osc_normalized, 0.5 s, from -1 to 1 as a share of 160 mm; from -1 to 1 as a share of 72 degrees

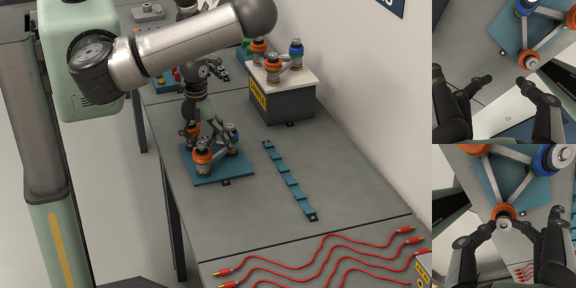R 318 -39 123, 1 0 -100, 97 -25 1, 24, tips 0 -22 144, 23 86 142, 0 19 146, -23 79 145. L 355 162 170, 1 0 -100, -75 -67 0, 43, tips 0 31 145, 23 -102 129, 0 -29 146, -23 -101 131. Base. Camera 45 -1434 1067, 18 81 -56, 96 -26 -6

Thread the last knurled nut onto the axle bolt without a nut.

[-0.002, -0.007, -0.022, 0.004, 0.005, -0.559, 0.86, 0.000, 0.000, 0.000, 0.000, 0.000, 0.000, 0.000, 0.000, 0.000, 0.000, 0.000, 0.000, -0.001, -0.001, 0.000, 0.000, 0.000, 0.000, 0.32, 0.000, 0.000, 0.000, 0.000, 0.000, 0.000, 0.000, 0.000, 0.000, 0.000, 0.000, 0.000, 0.000, 0.000, 0.000]
